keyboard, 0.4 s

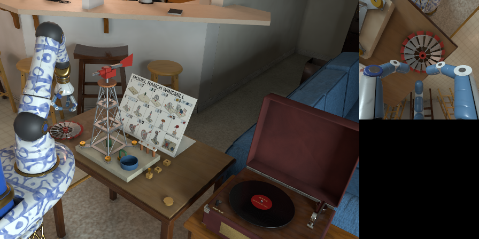R -492 862 1489, 0 100 -1, -88 1 48, 36, tips 0 -29 134, 21 12 132, -21 12 132. Base. Camera 1009, 4 51 86, 100 -8 0

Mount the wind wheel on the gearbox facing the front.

> a13 f70 w3 thumb 0 1 0
